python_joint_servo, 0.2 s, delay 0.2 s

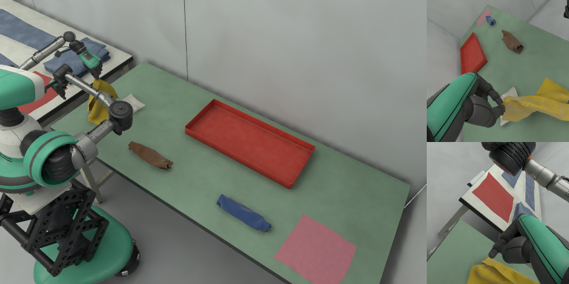R joints 93 4 -78 100 77 -65 5, 345 218 229, 12 1 -99, 1 100 1, 0, tips 8 57 117, 21 30 115, 6 47 62, -10 43 56, -22 42 51. L joints 73 48 -47 83 101 -89 -62, 543 215 226, 12 -1 -99, 2 100 -1, 0, tips 16 -41 122, 17 -55 124, 7 -45 63, -10 -43 56, -22 -42 51. Torso joints 253. Base. Camera -218 -1026 1274, 55 36 -76, 58 -82 3
right.servo_j([1.617, 0.064, -1.370, 1.743, 1.352, -1.138, 0.091])
right.gripper.move(0.000)
right.move_thumb(0.008, 0.057, 0.117)
right.move_index(0.021, 0.030, 0.115)
right.move_middle(0.006, 0.047, 0.062)
right.move_ring(-0.010, 0.043, 0.056)
right.move_little(-0.022, 0.042, 0.051)
left.servo_j([1.280, 0.844, -0.822, 1.447, 1.769, -1.554, -1.089])
left.gripper.move(0.000)
left.move_thumb(0.016, -0.041, 0.122)
left.move_index(0.017, -0.055, 0.124)
left.move_middle(0.007, -0.045, 0.063)
left.move_ring(-0.010, -0.043, 0.056)
left.move_little(-0.022, -0.042, 0.051)
torso.move(0.253)
base.move(0.000, 0.000, 0.000)

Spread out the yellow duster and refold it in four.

right.servo_j([1.646, 0.002, -1.344, 1.673, 1.374, -1.159, 0.082])
right.move_thumb(0.015, 0.044, 0.124)
right.move_index(0.016, 0.050, 0.125)
right.move_middle(0.006, 0.043, 0.070)
right.move_ring(-0.010, 0.041, 0.062)
right.move_little(-0.021, 0.040, 0.056)
left.servo_j([1.313, 0.857, -0.803, 1.415, 1.786, -1.607, -1.105])
left.move_thumb(0.020, -0.073, 0.105)
left.move_index(0.023, -0.023, 0.105)
left.move_ring(-0.010, -0.043, 0.055)
